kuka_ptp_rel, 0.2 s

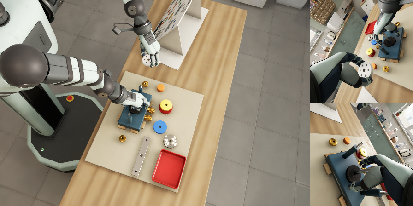R joints 135 -5 37 116 25 15 2, 468 3 68, -1 0 -100, 94 34 -1, 63, tips 13 3 105, 20 78 105, 5 78 105, -9 35 49. L joints 152 37 26 125 23 -2 -43, 467 167 157, 0 0 -100, -85 52 0, 42, tips 13 -12 104, 20 -67 105, 5 -67 106, -9 -36 47. Torso joints 699. Base. Camera 624 -368 936, -9 42 -90, 95 31 5

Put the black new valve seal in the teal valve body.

R: PTP_REL {A1 5.34, A2 2.00, A3 1.79, A4 0.82, A5 0.53, A6 -5.10, A7 0.02}
R: GRIP(64.1)
R: SET_index({index_x 0.2, index_y -3.4, index_z 0.1})
R: SET_middle({middle_x 0.0, middle_y -2.5, middle_z 0.1})
R: SET_ring({ring_x 0.1, ring_y -0.3, ring_z 2.7})
L: PTP_REL {A1 -0.10, A2 -0.14, A3 0.10, A4 -0.01, A5 -0.02, A6 0.07, A7 0.14}
L: GRIP(27.6)
